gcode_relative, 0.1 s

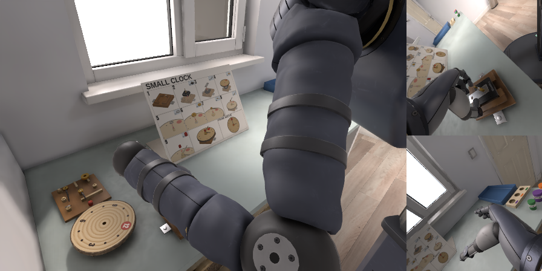R 435 -222 261, 36 88 -30, 92 -39 -3, 96, tips 15 -12 123, 21 106 124, 4 106 125, -13 107 122, -28 104 102. L 142 445 39, 7 5 -100, -56 83 0, 19, tips 17 -24 107, 17 -72 108, 7 -43 74, -10 -41 64, -21 -39 59. Base. Camera -274 444 497, 84 -13 -52, -15 -99 0

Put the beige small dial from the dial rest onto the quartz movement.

T2 G91 G1 X0.1 Y0.0 Z12.3 A0.0 B0.0 C0.0 S18.1
